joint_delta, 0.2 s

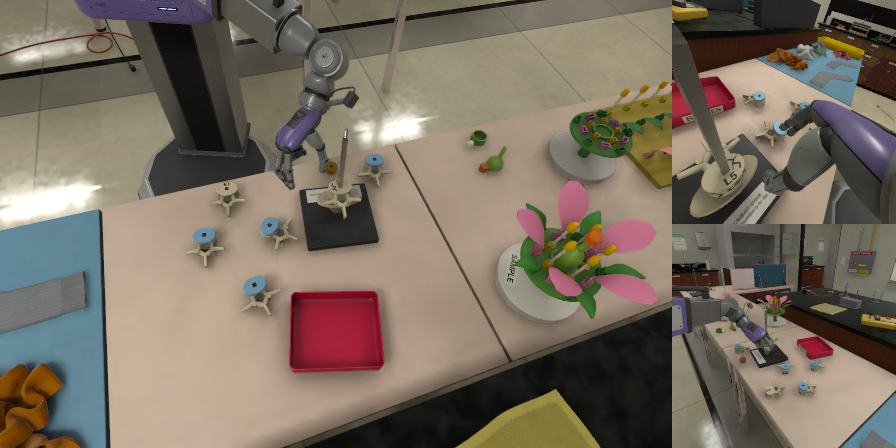R joints -56 78 117 -45 -77 131, 518 447 906, 35 22 -91, 55 -83 0, 65, tips 15 7 122, 24 87 123, 7 88 123, -9 31 78, -18 32 70. Torso joints 705. Base. Camera 1023 482 1551, -51 4 -86, -1 100 6

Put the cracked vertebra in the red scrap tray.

R467517547519388587501t500500500i500500500m500500500r500500500l500500500 B500500500
